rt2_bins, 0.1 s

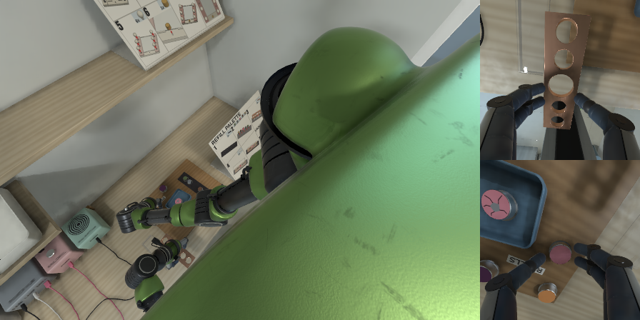R 508 31 38, -1 1 -100, -53 85 1, 42, tips 0 -31 145, 12 29 146, -12 29 146. L 291 85 85, -1 1 -100, 3 -100 -1, 42, tips 0 30 145, 12 -30 146, -12 -30 146. Base. Camera 71 -50 969, 28 -38 -88, -80 -60 0

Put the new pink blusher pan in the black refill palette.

0 128 128 128 128 128 128 170 128 128 128 128 128 128 128 128 128 128 128 128 128 128 128 199 128 128 128 128 128 128 128 128 128 128 128 128
